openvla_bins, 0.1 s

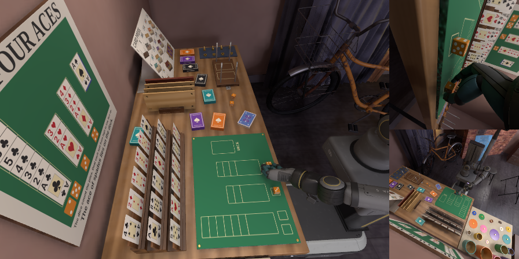R 276 134 760, -1 -30 96, -100 6 1, 16, tips 12 19 104, 13 60 105, 5 37 62. Base. Camera 1524, -4 -64 -77

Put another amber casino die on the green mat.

128 126 124 128 128 128 53 128 128 128 128 128 128 128 128 128 128 128 128
